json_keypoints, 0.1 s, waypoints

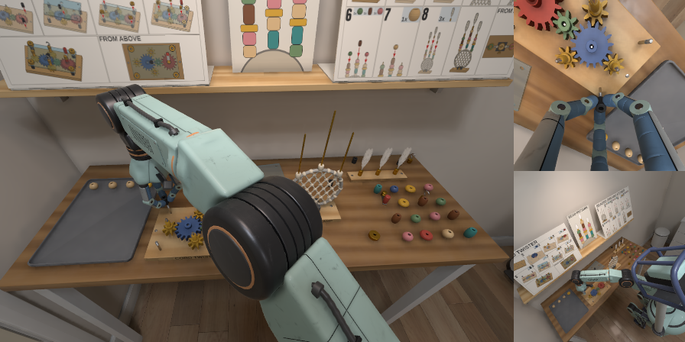R 499 425 79, 0 0 -100, -14 99 -1, 10, tips 0 -11 146, 12 7 146, -12 7 146. Base. Head -3 42. Camera 105 206 518, 74 -4 -67, -5 -100 0
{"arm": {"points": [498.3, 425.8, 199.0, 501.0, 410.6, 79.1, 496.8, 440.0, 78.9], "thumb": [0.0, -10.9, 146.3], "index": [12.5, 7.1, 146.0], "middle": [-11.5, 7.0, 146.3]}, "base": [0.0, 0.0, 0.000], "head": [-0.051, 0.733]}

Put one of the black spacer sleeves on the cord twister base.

{"arm": {"points": [495.7, 423.6, 187.0, 498.3, 413.5, 67.0, 495.3, 433.3, 67.0], "thumb": [0.0, -0.9, 141.3], "index": [-0.5, 0.0, 139.1], "middle": [2.5, 0.4, 139.0]}, "base": [-0.1, 0.3, 0.000], "head": [-0.055, 0.734]}
